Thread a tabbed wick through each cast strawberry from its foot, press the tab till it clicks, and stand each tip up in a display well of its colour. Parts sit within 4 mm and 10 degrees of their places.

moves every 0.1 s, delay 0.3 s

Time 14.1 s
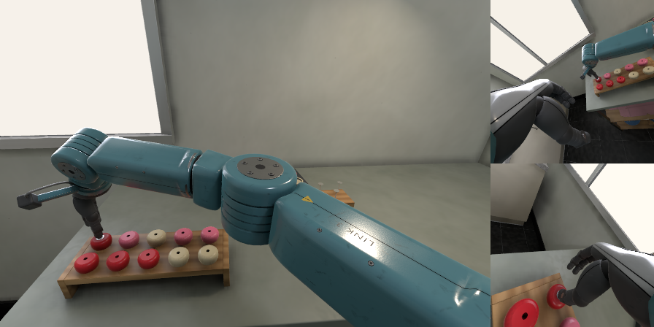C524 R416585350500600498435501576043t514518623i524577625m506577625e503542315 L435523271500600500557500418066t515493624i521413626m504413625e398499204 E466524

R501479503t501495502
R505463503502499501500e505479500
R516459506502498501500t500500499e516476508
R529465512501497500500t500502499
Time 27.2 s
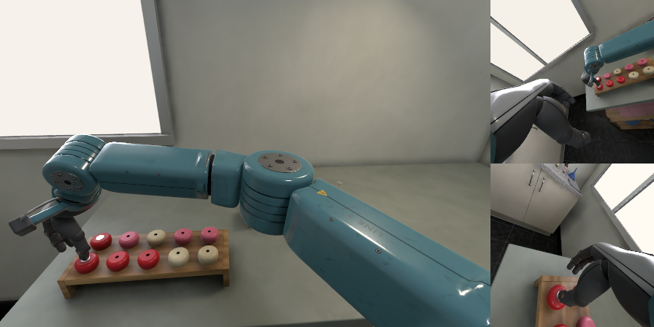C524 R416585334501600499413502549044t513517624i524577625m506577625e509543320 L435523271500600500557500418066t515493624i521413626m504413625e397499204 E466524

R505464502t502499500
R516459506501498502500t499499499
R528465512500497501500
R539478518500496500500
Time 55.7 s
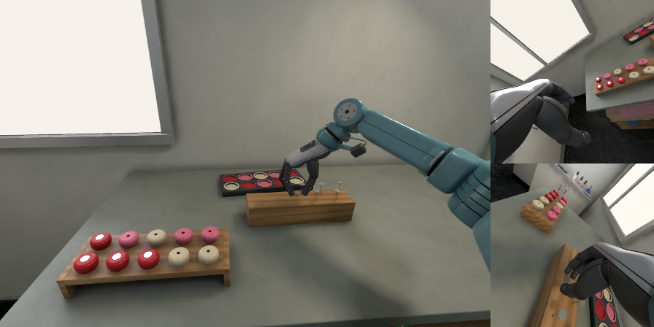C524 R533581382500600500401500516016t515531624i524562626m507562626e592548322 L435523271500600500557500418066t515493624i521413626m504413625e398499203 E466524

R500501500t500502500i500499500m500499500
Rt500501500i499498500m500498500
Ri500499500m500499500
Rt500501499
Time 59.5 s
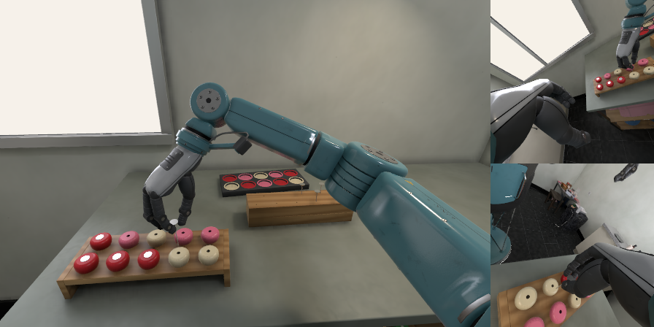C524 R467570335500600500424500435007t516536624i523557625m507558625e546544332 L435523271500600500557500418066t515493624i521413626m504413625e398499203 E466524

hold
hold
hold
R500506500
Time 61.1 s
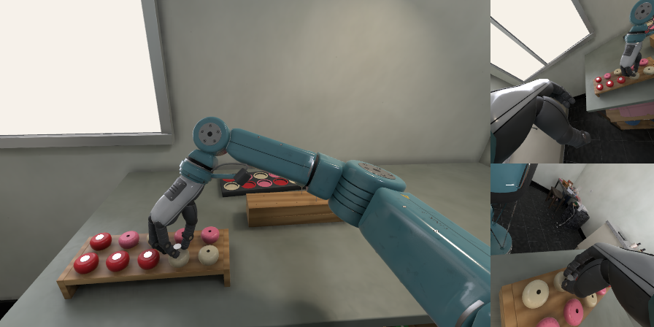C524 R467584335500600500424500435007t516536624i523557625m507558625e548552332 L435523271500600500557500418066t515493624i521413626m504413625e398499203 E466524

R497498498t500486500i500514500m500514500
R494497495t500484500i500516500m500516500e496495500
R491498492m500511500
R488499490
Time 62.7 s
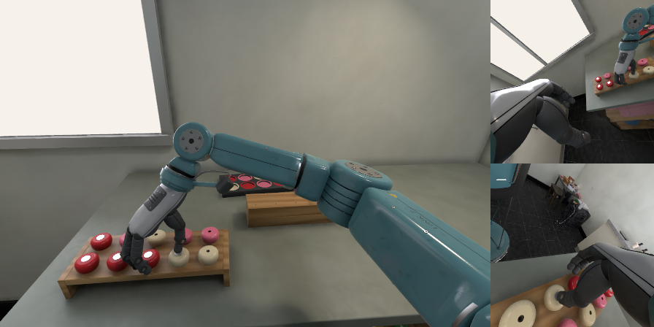C524 R460585330501600503424503435047t515515624i524577625m507577625e543552333 L435524271500600500557500418066t515493624i521413626m504413625e398499204 E466524

R501496502t501504501
R502479502e504491500
R505464503498501502500e504482500
R514460509499505501500t500499500e511480500
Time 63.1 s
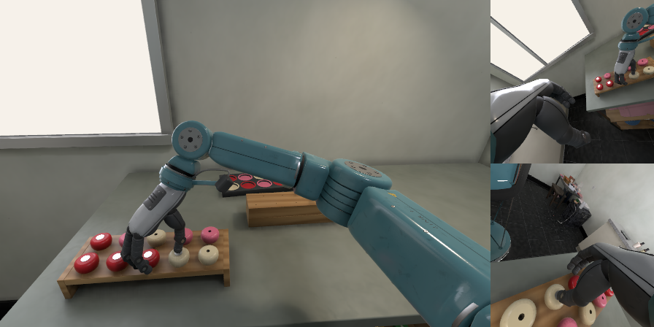C524 R460584330502600503424503435045t515517624i524577625m507577625e543551332 L435523271500600500557500418066t515493624i521413626m504413625e398499203 E466524

R523465518499508501500t500498500
R533476526500509501500
R539489530500510500500
R540496532500511500500
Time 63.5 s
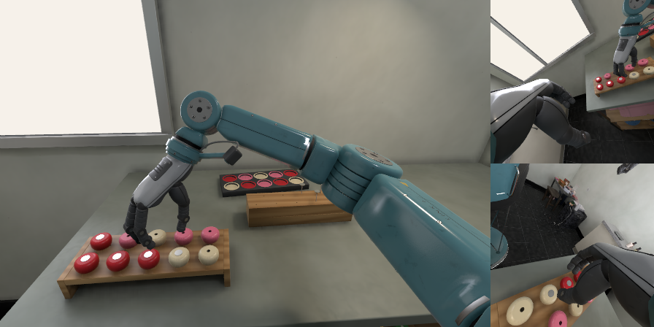C524 R465571333500600500421501438043t516519625i524577625m507577625e545545332 L435523271500600500557500418066t515493624i521413626m504413625e398499203 E466524

R540499533500513500500e534499497
R541500532500514500500
R541500532500515500500
R541500532500516499500
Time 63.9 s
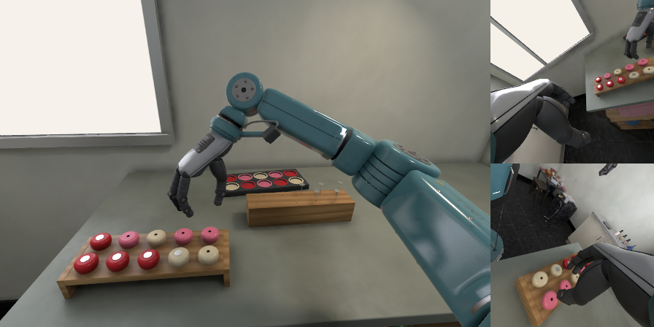C524 R481566346500600500412500452044t515517625i524577625m507577625e558544332 L435523271500600500557500418066t515493624i521413626m504413625e398499203 E466524

R541499532500516499500
R541499532500516500500
R541500532500516500500e520498493
R540500532500515500500e516496494
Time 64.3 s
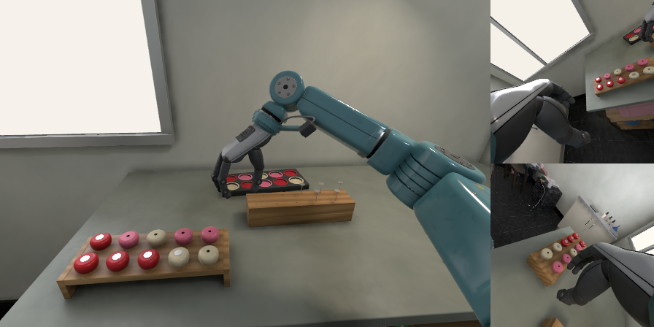C524 R499565360500600500404500473044t515517625i524577625m507577625e571544330 L435523271500600500557500418066t515493624i521413626m504413625e398499203 E466524

R540499532500513500500e511497495
R541500532500512499500e507498496
R541500532501511499500e502496500
R538502531501509499500e497496501
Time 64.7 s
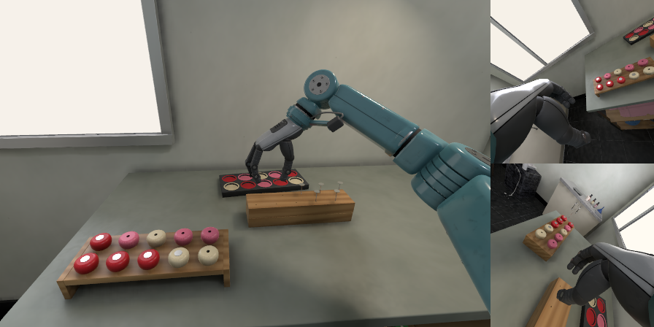C524 R516565375499600500400499496044t515517625i524577625m507577625e580543328 L435523271500600500557500418066t515493624i521413626m504413625e398499203 E466524

R535506528500508500500e494496503
R525510520500506500500
R515512512
R506509506501501499500
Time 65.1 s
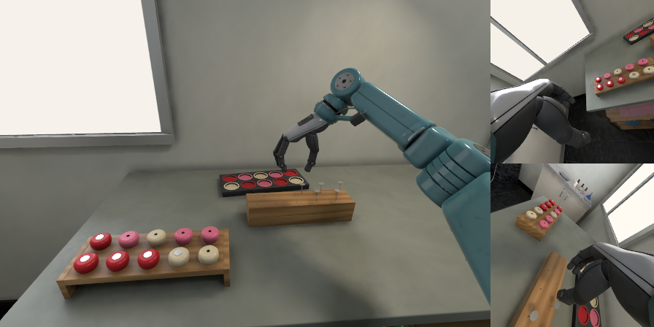C524 R533566388500600500401500511044t515517625i524577625m507577625e581542327 L435523271500600500557500418066t515493624i521413626m504413625e398499203 E466524

hold
hold
hold
R500509500t500506500i500495500m500494500
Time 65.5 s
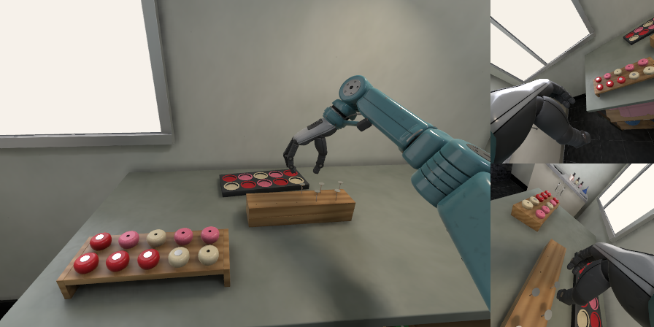C524 R539569393500600500401500516044t515517625i524577625m507577625e579542328 L435523271500600500557500418066t515493624i521413626m504413625e398499203 E466524

R500518500t500512500i500489500m500489500
R500524500t500512500i500488500m500488500
R500525500t500512500i500488500m500488500
R500522500t500501500i500498500m500499500
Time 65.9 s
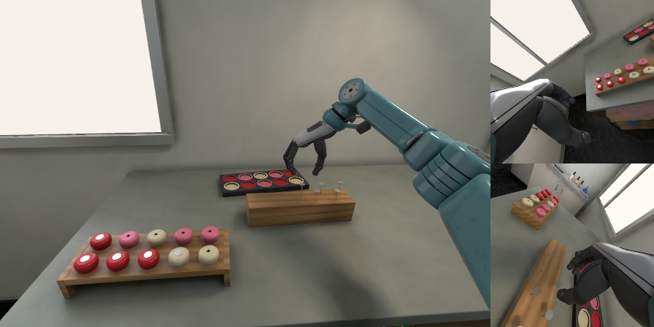C524 R539572393500600500401500516039t516520625i524574625m507574625e580543327 L435523271500600500557500418066t515493624i521413626m504413625e398499203 E466524

R500517500t500502499i500499499m500499499
R499511500t499503500i500496500m500495500
R500506500m500495500
Rt500504500m500495500
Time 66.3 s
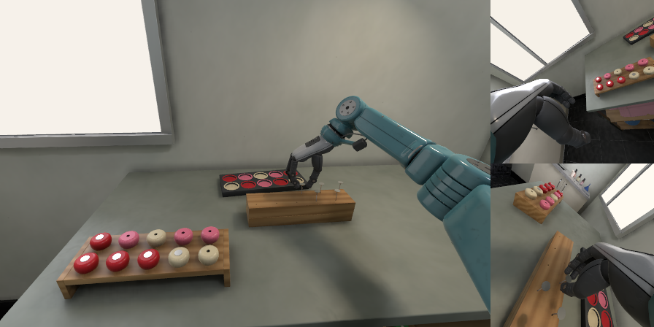C524 R539582393500600500401500516018t516530625i524564625m507564625e583547327 L435523271500600500557500418066t515493624i521413626m504413625e398499203 E466524

hold
Rt500503499i500499499m500498499
Rt500501500i500499500m500499500
Rt500502500i500498500
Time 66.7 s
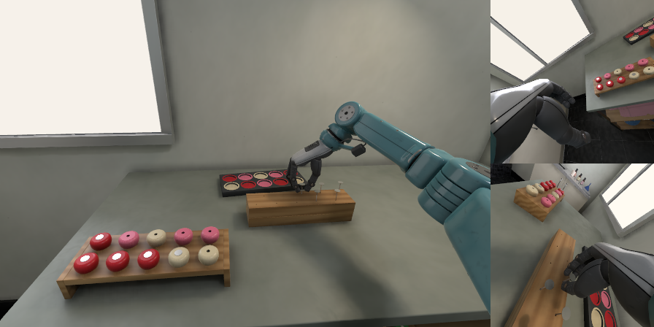C524 R539584393500600500401500516009t515534624i524559626m507558625e583549326 L435523271500600500557500418066t515493624i521413626m504413625e398499203 E466524

Rt500501500
R500499500t500499500i500499500
R500493500t500499500
R500486500
R500477499
R499469499t500501500
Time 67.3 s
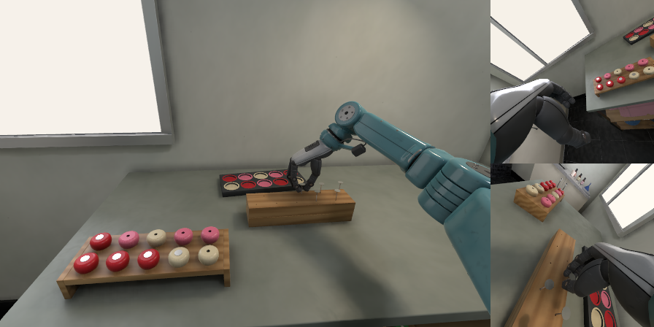C524 R539584393500600500401500516006t515536624i524557625m507557625e583549326 L435523271500600500557500418066t515493624i521413626m504413625e398499203 E466524

R500466500
R499466499
R491468491500497500500e494483502
R482472482500493500500e499488499
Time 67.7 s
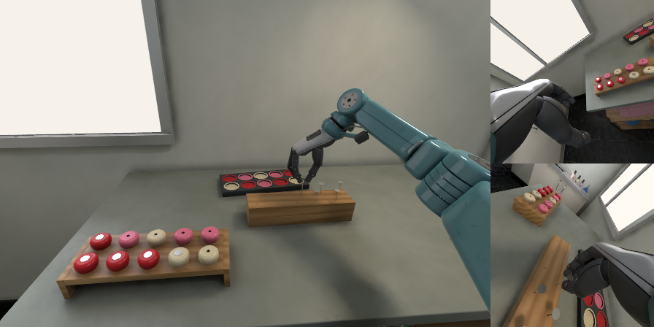C524 R539574393500600500401500516006t515536624i524557625m507557625e581545327 L435523271500600500557500418066t515493624i521413626m504413625e398499203 E466524

R472483473500490500500e504498498
R465495467500488500500e507504498
R463501465499486500500
R463501464499484500500
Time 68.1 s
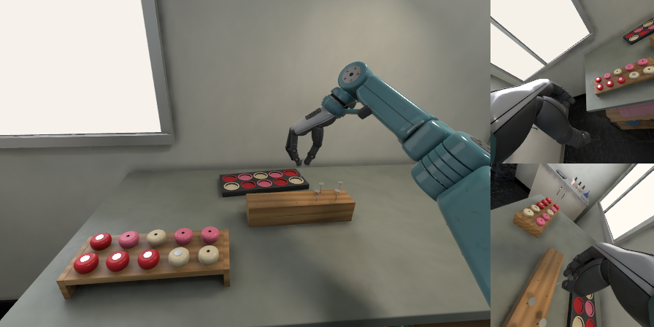C524 R535561389500600500401500511006t515536624i524557625m507557625e579539328 L435523271500600500557500418066t515493624i521413626m504413625e398499203 E466524

R464500464499483500500
R466501466499482500500
R466500467500482501500
R466500467500482501500e485499505
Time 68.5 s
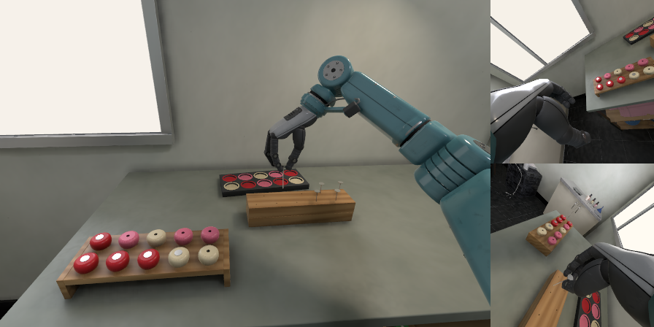C524 R520559374500600500400501490006t515536624i524557625m507557625e580540327 L435523271500600500557500418066t515493624i521413626m504413625e398499203 E466524

R465500466499482500500e483498504
R464500465499483500500
R463501465500485500500
R464502466500486500500
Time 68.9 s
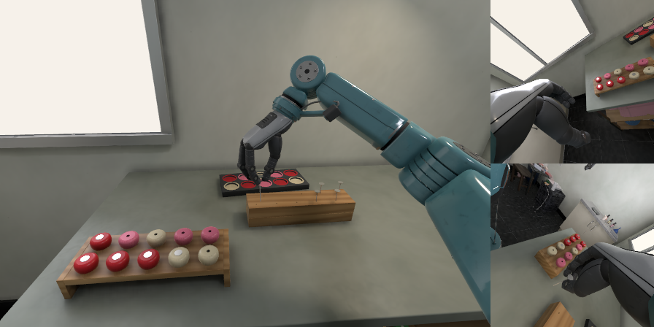C524 R505559359500600501407500464006t515536624i524557625m507557625e574541329 L435523271500600500557500418066t515493624i521413626m504413625e398499203 E466524

R468511469499488501500
R473520474499490501500
R484523484500494500500e492508502
R494521494500497500500e499506501
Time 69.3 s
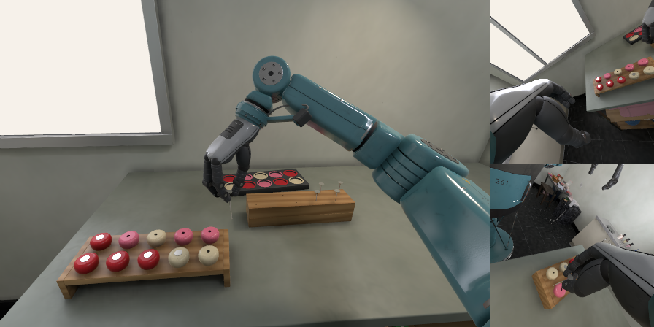C524 R490560344501600501418501443006t515536624i524557625m507557625e564541332 L435523271500600500557500418066t515493624i521413626m504413625e398499203 E466524

R499513499
hold
hold
hold
